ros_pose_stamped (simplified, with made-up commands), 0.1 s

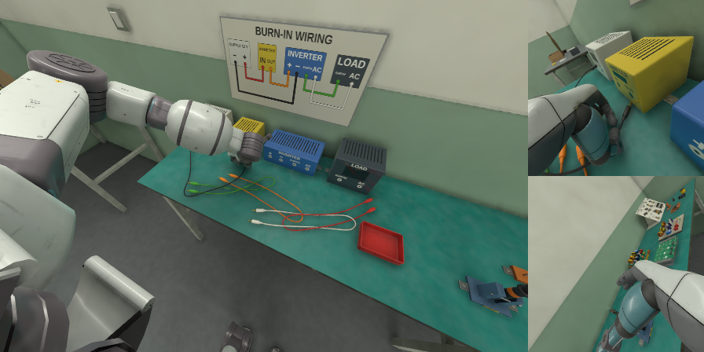R 361 -541 302, 87 45 -19, 43 -89 -13, 119, tips 21 -14 152, 30 130 154, 6 130 155. L 666 374 4, 17 -4 -98, -22 -98 0, 0, tips 24 -45 133, 27 -73 135, 8 -54 93. Base. Head 26 51. Camera 191 33 622, 57 28 -77, 44 -90 0
right_pose: {position: {x: 0.3611, y: -0.5405, z: 0.3023}, orientation: {x: -0.760, y: -0.132, z: -0.608, w: 0.188}}
right_gripper: {position: 0.1190}
right_thumb: {thumb_x: 0.0213, thumb_y: -0.0136, thumb_z: 0.1519}
right_index: {index_x: 0.0299, index_y: 0.1296, index_z: 0.1536}
right_middle: {middle_x: 0.0057, middle_y: 0.1302, middle_z: 0.1545}
left_pose: {position: {x: 0.6657, y: 0.3741, z: 0.0037}, orientation: {x: 0.990, y: -0.108, z: 0.088, w: 0.009}}
left_gripper: {position: 0.0000}
left_thumb: {thumb_x: 0.0244, thumb_y: -0.0446, thumb_z: 0.1333}
left_index: {index_x: 0.0274, index_y: -0.0725, index_z: 0.1353}
left_middle: {middle_x: 0.0084, middle_y: -0.0541, middle_z: 0.0928}
base: {forward: 0.0000, left: 0.0000, turn_left: 0.000}
head: {pan: 0.453, tilt: 0.886}

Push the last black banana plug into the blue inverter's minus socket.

right_pose: {position: {x: 0.3613, y: -0.5401, z: 0.3020}, orientation: {x: -0.760, y: -0.131, z: -0.608, w: 0.188}}
right_thumb: {thumb_x: 0.0212, thumb_y: -0.0135, thumb_z: 0.1519}
left_pose: {position: {x: 0.6657, y: 0.3743, z: 0.0055}, orientation: {x: 0.990, y: -0.108, z: 0.087, w: 0.009}}
left_index: {index_x: 0.0268, index_y: -0.0720, index_z: 0.1350}
left_middle: {middle_x: 0.0092, middle_y: -0.0544, middle_z: 0.0928}
